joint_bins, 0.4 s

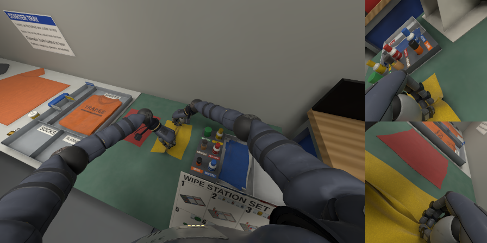R joints 63 11 -87 35 109 -39 -55, 662 -56 13, 1 1 -100, 48 87 2, 0, tips 17 42 120, 21 56 123, 4 57 123, -13 57 122, -28 59 109. L joints 55 18 -74 65 97 -72 -83, 494 19 42, -1 -2 -100, 48 88 -2, 0, tips 16 -37 123, 21 -52 125, 4 -52 125, -12 -47 121, -27 -49 109. Torso joints 800. Base. Head -8 50. Camera 125 -11 687, 64 -9 -77, -14 -99 0

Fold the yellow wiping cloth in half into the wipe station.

128 129 127 130 127 129 129 12 127 118 132 129 133 131 128 129 129 128 126 128 128 126 128 128 128 128 128 128 128 128 0 128 128 128 128 128 128 128 128 128 128 128 128 128 128 128 128 128 128 128 128 128
